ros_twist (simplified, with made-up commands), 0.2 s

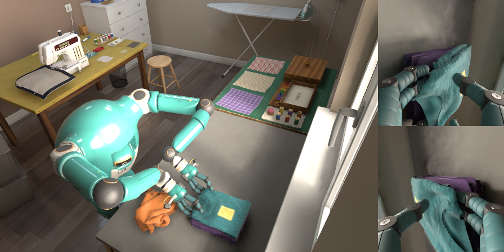R 560 -61 78, 81 0 -59, -59 0 -81, 36, tips 0 -27 146, 12 27 147, -12 26 147. L 547 59 78, 81 -1 -58, 58 0 81, 36, tips 0 27 146, 12 -26 147, -12 -26 147. Base. Camera 905 -628 1066, -42 66 -62, 86 50 -5

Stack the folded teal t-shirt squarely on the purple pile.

right_twist: {linear: {x: -0.059, y: 0.000, z: -0.001}, angular: {x: 0.00, y: 0.00, z: 0.00}}
right_gripper: {position: 0.037}
right_thumb: {thumb_x: 0.000, thumb_y: 0.000, thumb_z: 0.000}
right_index: {index_x: 0.000, index_y: 0.000, index_z: 0.000}
right_middle: {middle_x: 0.000, middle_y: 0.000, middle_z: 0.000}
left_twist: {linear: {x: -0.063, y: 0.001, z: 0.000}, angular: {x: 0.00, y: 0.00, z: 0.00}}
left_gripper: {position: 0.037}
left_thumb: {thumb_x: 0.000, thumb_y: 0.000, thumb_z: 0.000}
left_index: {index_x: 0.000, index_y: 0.000, index_z: 0.000}
left_middle: {middle_x: 0.000, middle_y: 0.000, middle_z: 0.000}
cmd_vel: {linear: {x: 0.000, y: 0.000}, angular: {z: 0.00}}
